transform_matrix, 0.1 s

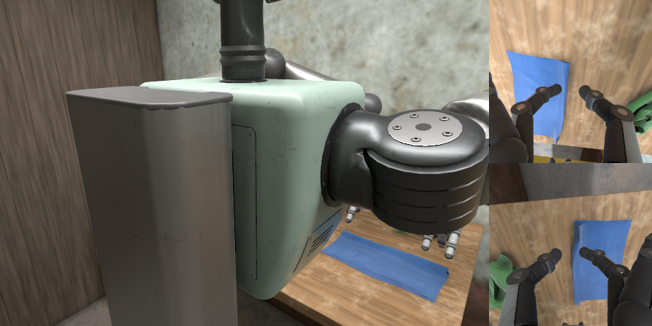R 533 -234 87, -7 0 -100, -100 0 7, 24, tips 0 -22 145, 23 101 131, 0 20 146, -23 102 129. L 544 -2 89, -7 0 -100, 100 0 -7, 24, tips 0 22 145, 23 -102 129, 0 -20 147, -23 -102 130. Base. Camera -288 -300 520, 71 63 -32, 66 -75 -2
right matrix: -0.001 -0.997 -0.074 0.533 -1.000 0.001 0.004 -0.234 -0.004 0.074 -0.997 0.087; gripper: 0.024; thumb: 0.000 -0.022 0.145; index: 0.023 0.101 0.131; middle: 0.000 0.020 0.146; ring: -0.023 0.102 0.129
left matrix: 0.001 0.998 -0.068 0.544 1.000 -0.001 0.004 -0.002 0.004 -0.068 -0.998 0.089; gripper: 0.024; thumb: 0.000 0.022 0.145; index: 0.023 -0.102 0.129; middle: 0.000 -0.020 0.147; ring: -0.023 -0.102 0.130
base: 0.000 0.000 0.000

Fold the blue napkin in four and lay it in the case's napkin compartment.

right matrix: -0.019 -0.997 -0.074 0.532 -1.000 0.018 0.006 -0.232 -0.005 0.075 -0.997 0.087; gripper: 0.030; thumb: 0.000 -0.026 0.145; index: 0.023 0.103 0.129; middle: 0.000 0.024 0.146
left matrix: 0.010 0.998 -0.069 0.544 1.000 -0.010 0.005 -0.002 0.005 -0.069 -0.998 0.088; gripper: 0.029; thumb: 0.000 0.026 0.145; index: 0.023 -0.102 0.130; middle: 0.000 -0.023 0.147; ring: -0.023 -0.103 0.129
